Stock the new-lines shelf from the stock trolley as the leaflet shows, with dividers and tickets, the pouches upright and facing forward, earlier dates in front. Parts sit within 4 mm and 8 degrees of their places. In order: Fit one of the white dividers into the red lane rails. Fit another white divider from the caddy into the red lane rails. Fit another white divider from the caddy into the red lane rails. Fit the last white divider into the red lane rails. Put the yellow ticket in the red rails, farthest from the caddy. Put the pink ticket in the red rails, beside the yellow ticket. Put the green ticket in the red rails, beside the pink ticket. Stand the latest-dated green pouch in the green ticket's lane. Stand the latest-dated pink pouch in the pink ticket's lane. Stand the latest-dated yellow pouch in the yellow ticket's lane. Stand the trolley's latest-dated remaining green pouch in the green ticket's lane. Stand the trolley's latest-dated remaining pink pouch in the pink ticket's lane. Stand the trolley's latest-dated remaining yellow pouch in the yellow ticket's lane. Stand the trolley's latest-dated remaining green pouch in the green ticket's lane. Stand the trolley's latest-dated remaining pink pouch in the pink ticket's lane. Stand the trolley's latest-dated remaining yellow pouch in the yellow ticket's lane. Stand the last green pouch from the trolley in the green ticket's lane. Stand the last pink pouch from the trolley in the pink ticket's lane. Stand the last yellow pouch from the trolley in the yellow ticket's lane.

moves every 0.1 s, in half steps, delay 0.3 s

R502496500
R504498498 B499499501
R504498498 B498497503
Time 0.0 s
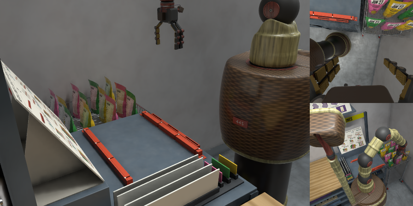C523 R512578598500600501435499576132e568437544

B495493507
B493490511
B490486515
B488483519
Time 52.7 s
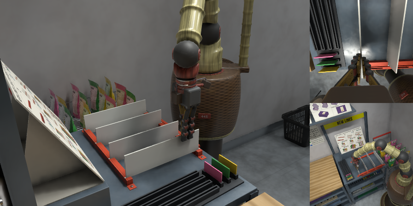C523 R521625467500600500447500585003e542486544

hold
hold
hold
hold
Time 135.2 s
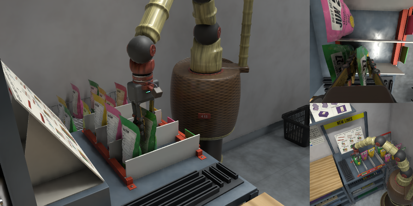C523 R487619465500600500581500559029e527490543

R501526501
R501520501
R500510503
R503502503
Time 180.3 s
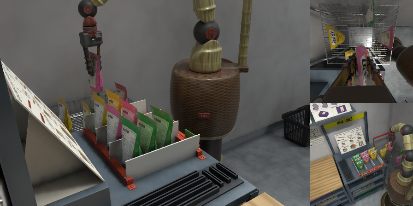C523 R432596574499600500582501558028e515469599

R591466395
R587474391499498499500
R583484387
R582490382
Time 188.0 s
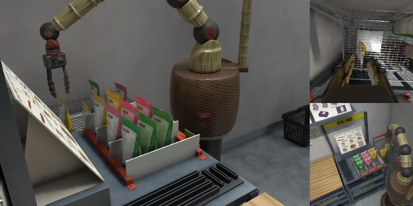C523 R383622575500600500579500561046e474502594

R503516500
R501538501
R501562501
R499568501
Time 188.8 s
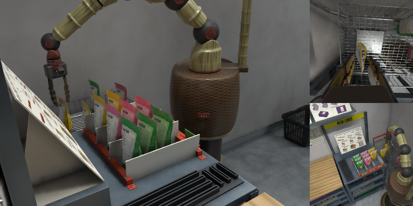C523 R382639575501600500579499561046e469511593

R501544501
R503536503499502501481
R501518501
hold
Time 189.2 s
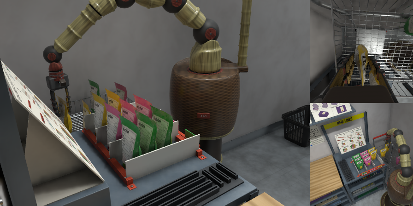C523 R382650575501600500579499561046e466518592

hold
hold
hold
hold
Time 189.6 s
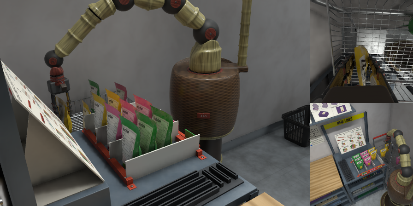C523 R382653575500600500580500560042e465520592

hold
R501492501
R503472500
R504446502
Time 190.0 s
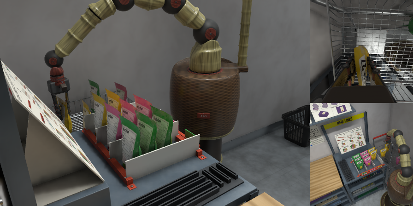C523 R382653575500600500580500560028e465520592

R503408503
R503378503
R501358501
R508354500
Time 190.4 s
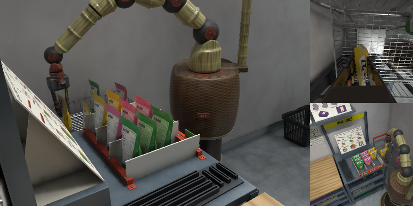C523 R382641575500600500580500560028e468514593

R528360495
R551370488
R587396476
R614424470
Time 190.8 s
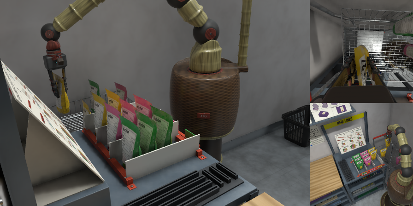C523 R384616575499600499580501560028e477498594

R631446465
R636458466
R636462466
R637464465
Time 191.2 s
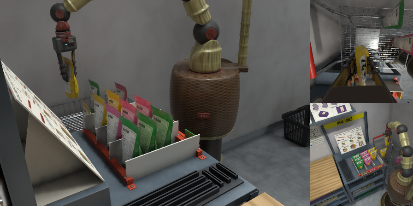C523 R408599568499600500580501560028e496481594

R636464461500502497500
R635466453
R627470439
R619476425
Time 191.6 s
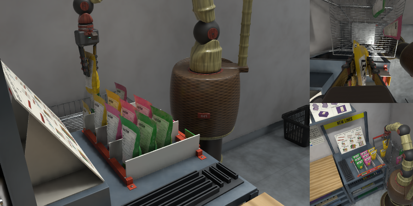C523 R435592560498600500580501559028e516469594

R605484407
R593492397
R577514395500502497500
R564538404
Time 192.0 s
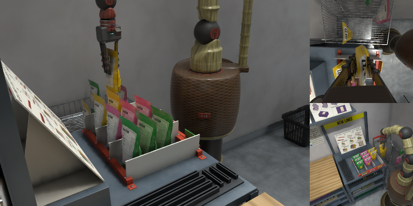C523 R455588547499600500580501559028e532463593

R540566435
R521586467
R509596492
R503594500
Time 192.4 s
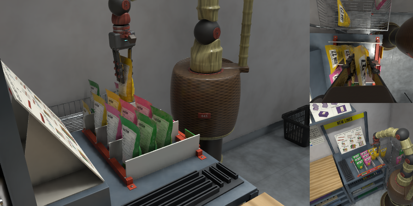C523 R467595528499600501581500559028e532466585

R501578501
R503560500
R503530500
hold
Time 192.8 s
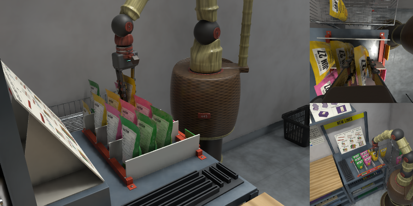C523 R468614527500600501581499559028e524472578

R503496503
hold
hold
hold
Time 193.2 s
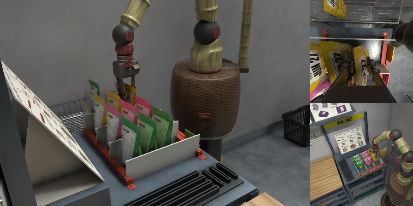C523 R468619526500600500581500559028e523474576

hold
R500496500
hold
hold
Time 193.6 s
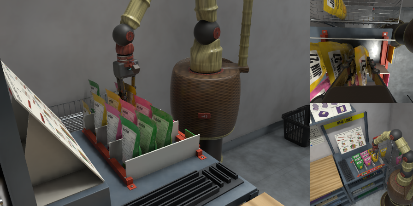C523 R468619526500600500581500559028e523474576

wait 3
R501506504
R500516506
R501524504
R501524501
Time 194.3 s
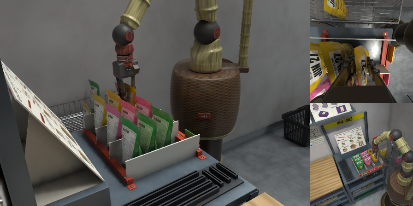C523 R468619526500600500581500559028e522474576

R503520503
R503510503
R501502501
R503500503500500500514
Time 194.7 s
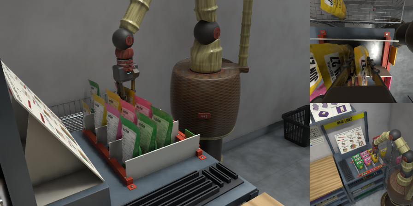C523 R468625527500600500581500559028e520477574

hold
hold
hold
hold
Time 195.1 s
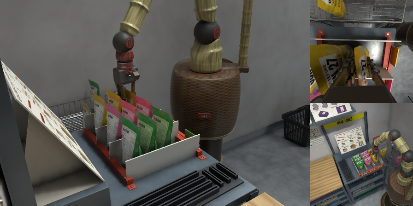C523 R468626527500600500581500559028e519477574

hold
hold
hold
hold
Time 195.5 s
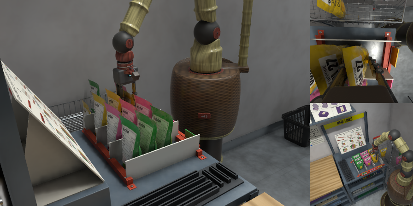C523 R468626527500600500581500559042e519477574

hold
hold
R504496502
hold
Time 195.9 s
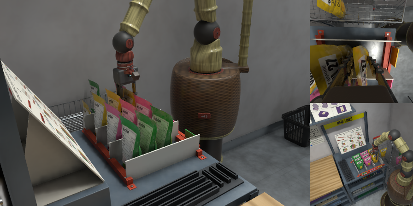C523 R468626527500600500581500559042e519477574

hold
R501496501
hold
hold
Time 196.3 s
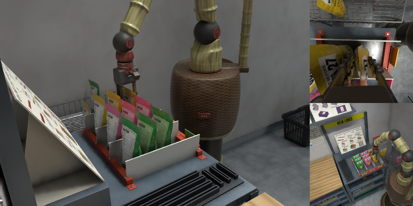C523 R468626527500600500581500559042e520477574

hold
hold
R503474503
R503446503499500501504
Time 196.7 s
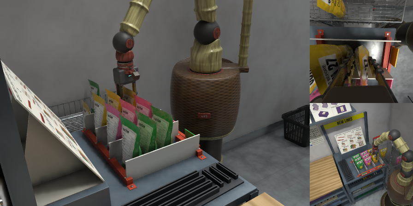C523 R468626527500600500581500559042e519477574

R501408501499500501500
R503384506
R491372522
R479384547
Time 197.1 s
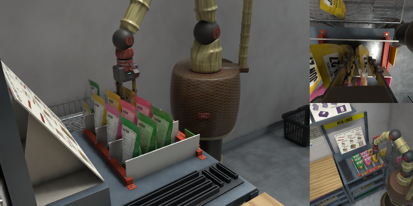C523 R468617527500600500581501559042e524473578

R458424584
R441466610501498499500
R434492625
R432498627501498499500
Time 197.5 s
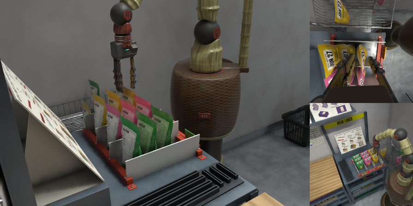C523 R463595535499600499581501559046e532465589

R432500627
R435502627503498500500
R435510627
R435520627503496503500
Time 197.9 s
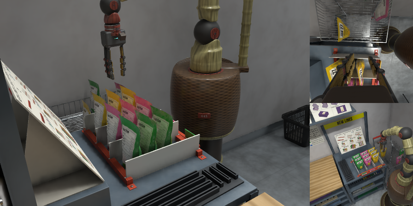C523 R451594557501600499580500560046e528465597

R435534624
R438544621
R438554618503498500500
R440558617503496500496
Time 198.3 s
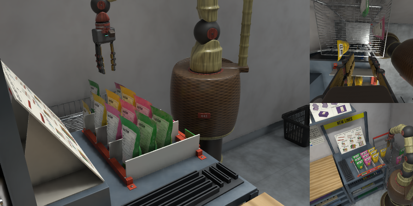C523 R438597582500600499579500561046e520467603

R440560617
R441560615
R443556611503498503500
R449552603503498503510
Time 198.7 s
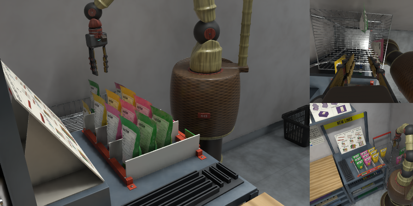C523 R425608605501600499578500562046e505475611

R459540582500498503500
R474528557500498503504
R488514531
hold
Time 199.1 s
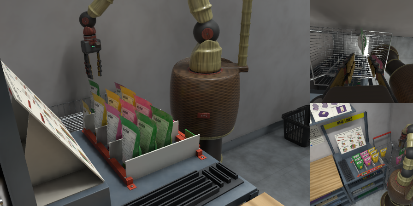C523 R413619627501600499578500563042e493484620

hold
hold
hold
hold
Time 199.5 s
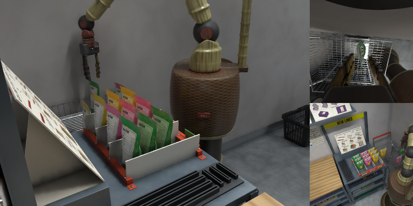C523 R411622632500600499577500564046e492485621

hold
R501516499
R501538499
R501562499500502500500
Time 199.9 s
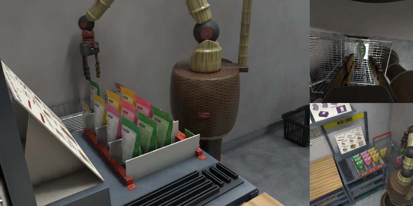C523 R411622632500600500577500564046e491485621

R499568501
R503574500
R503574500
R503566500
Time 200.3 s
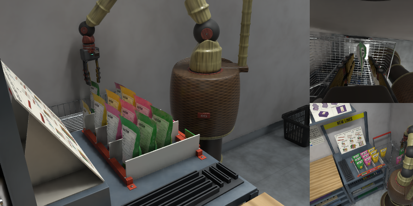C523 R410635632500600500578500563046e486491622

R501556501
R501544501
R504536502501500501481
R503518500
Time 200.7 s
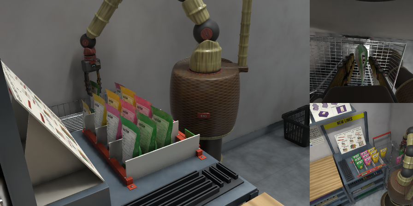C523 R410648632500600500578500563046e480499623

hold
hold
hold
hold
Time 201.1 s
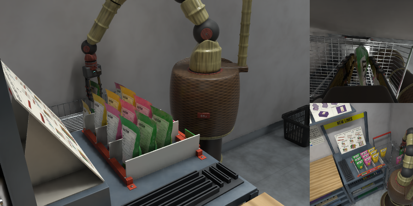C523 R411653632500600500578500563041e478503623

hold
hold
R501492501
R503474500
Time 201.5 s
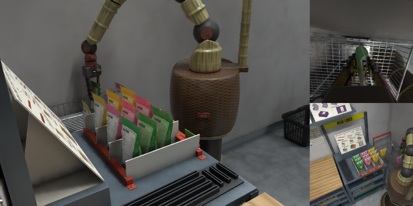C523 R410653632500600500578500563029e478503623

R503448500
R501410501
R506382500
R509364492
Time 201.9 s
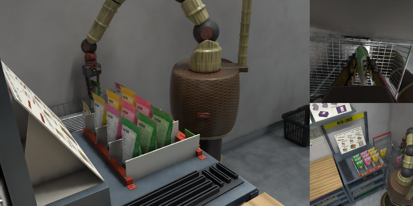C523 R410646632499600500578500563029e480500622

R522364477
R541382450
R563406424
R578432405
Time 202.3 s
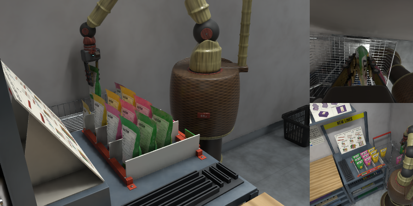C523 R413620629499600500578501563029e492485620

R585444398
R588452395499502496500
R588452395
R587454397
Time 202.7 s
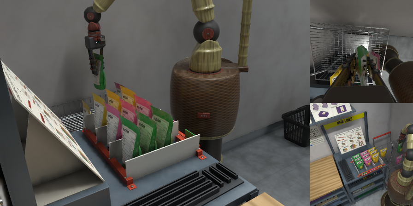C523 R428607609499600501578501563029e509473612

R587454397499502499500
R588454395
R588454395
R587456394
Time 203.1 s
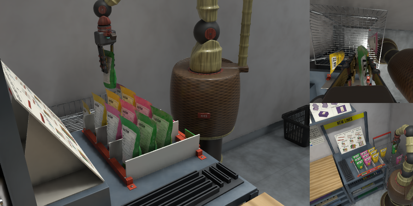C523 R443599591499600501579500562029e525465605

R584460391497502497500
R583470390
R580478387
R580486384
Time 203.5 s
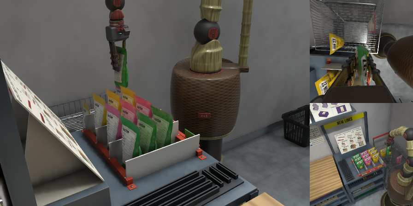C523 R460591569499600501579500561029e539461602

R580492381
R579496379499502499500
R576496379
R575496378
